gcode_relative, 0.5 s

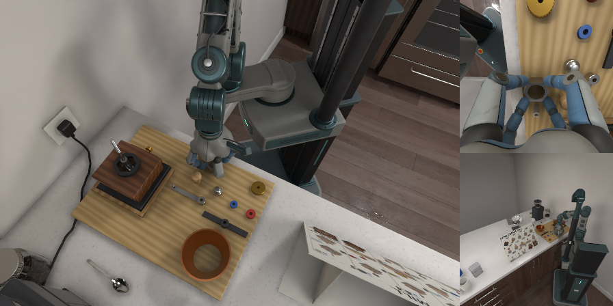R 321 247 951, 0 0 -100, 100 7 0, 47, tips 0 -33 157, 32 0 158, 0 32 157, -33 0 157. Base. Camera 377 648 1699, -13 -49 -87, -97 24 1

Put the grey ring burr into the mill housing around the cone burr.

G91 G1 X0.0 Y0.0 Z0.0 A0.0 B0.0 C0.0 S26.3
M100 (thumb) 0.0 9.4 -3.8
M100 (index) -14.9 0.0 -5.8
M100 (middle) 0.0 -14.7 -5.8
M100 (ring) 14.8 0.0 -5.6
